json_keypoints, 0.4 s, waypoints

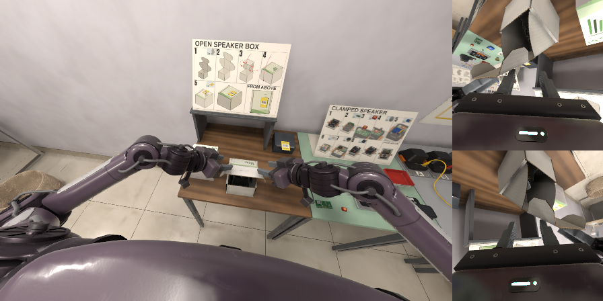R 440 -85 267, 49 55 -67, -71 71 6, 46. L 438 69 267, 50 -55 -67, 70 72 -6, 47. Base. Head 10 52. Camera 128 12 745, 61 10 -79, 17 -99 0
{"right": {"points": [380.7, -151.3, 347.6, 463.2, -108.2, 265.1, 416.6, -61.7, 269.1]}, "left": {"points": [377.5, 134.8, 347.3, 461.1, 92.7, 265.1, 414.7, 45.1, 269.4]}, "base": [0.0, 0.0, 0.000], "head": [0.166, 0.907]}

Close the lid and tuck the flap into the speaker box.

{"right": {"points": [326.9, -133.4, 298.1, 407.2, -115.2, 204.7, 375.0, -57.9, 211.6]}, "left": {"points": [324.2, 115.2, 298.0, 405.6, 99.1, 205.1, 374.3, 40.7, 211.8]}, "base": [0.1, 0.0, 0.000]}
